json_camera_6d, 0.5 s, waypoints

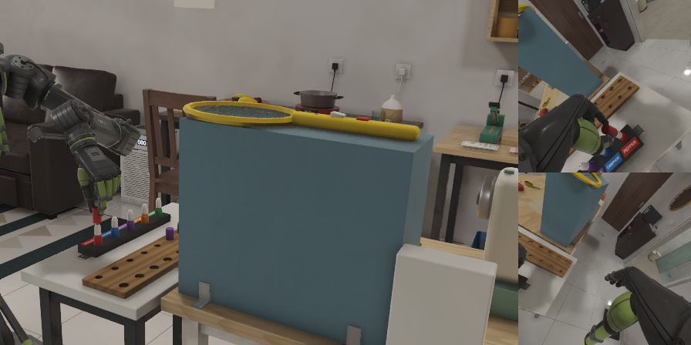R -507 -52 1027, -5 96 27, 81 19 -55, 96, tips 15 -12 123, 21 106 124, 4 106 125, -13 107 122, -28 104 102. L -364 81 1250, -2 97 24, -78 -16 60, 6, tips 15 -31 124, 15 -61 126, 7 -45 65, -10 -42 58, -22 -41 52. Base. Camera 538, 4 -96 -27
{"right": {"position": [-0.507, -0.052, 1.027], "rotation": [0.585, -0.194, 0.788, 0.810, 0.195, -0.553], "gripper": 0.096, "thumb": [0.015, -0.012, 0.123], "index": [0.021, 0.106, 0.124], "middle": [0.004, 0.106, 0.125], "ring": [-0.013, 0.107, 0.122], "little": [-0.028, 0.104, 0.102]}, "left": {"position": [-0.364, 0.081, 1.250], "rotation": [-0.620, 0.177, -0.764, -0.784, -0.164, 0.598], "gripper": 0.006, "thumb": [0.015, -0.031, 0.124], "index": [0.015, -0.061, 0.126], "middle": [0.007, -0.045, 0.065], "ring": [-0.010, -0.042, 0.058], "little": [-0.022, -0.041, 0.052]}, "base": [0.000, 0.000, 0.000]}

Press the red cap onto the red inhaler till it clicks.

{"right": {"position": [-0.507, -0.051, 1.027], "rotation": [0.585, -0.194, 0.788, 0.810, 0.195, -0.553], "gripper": 0.096, "thumb": [0.015, -0.012, 0.123], "index": [0.021, 0.106, 0.124], "middle": [0.004, 0.106, 0.125], "ring": [-0.013, 0.107, 0.122], "little": [-0.028, 0.104, 0.102]}, "left": {"position": [-0.366, 0.103, 1.255], "rotation": [-0.620, 0.176, -0.764, -0.784, -0.164, 0.598], "gripper": 0.000, "thumb": [0.019, -0.061, 0.112], "index": [0.021, -0.032, 0.112], "middle": [0.007, -0.045, 0.064], "ring": [-0.011, -0.043, 0.057], "little": [-0.022, -0.041, 0.051]}, "base": [0.000, 0.000, 0.000]}
